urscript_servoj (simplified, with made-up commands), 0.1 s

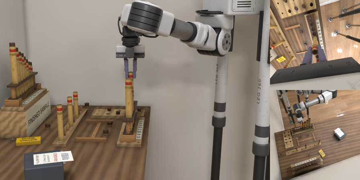R joints -33 105 82 137 74 84 6, 496 -198 985, 0 -1 -100, -94 33 0, 19. Torso joints 654. Base. Camera 898 1299 1308, -26 -93 -24, -96 27 -1
servoj([-0.5793, 1.8349, 1.4320, 2.3850, 1.2882, 1.4643, 0.1012])
rq_move(211)
set_torso([0.654])
set_base([0.000, 0.000, 0.0000])

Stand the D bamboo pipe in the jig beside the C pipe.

servoj([-0.5784, 1.8327, 1.4386, 2.3867, 1.2951, 1.4611, 0.0997])
rq_move(217)
set_base([0.000, 0.000, 0.0001])
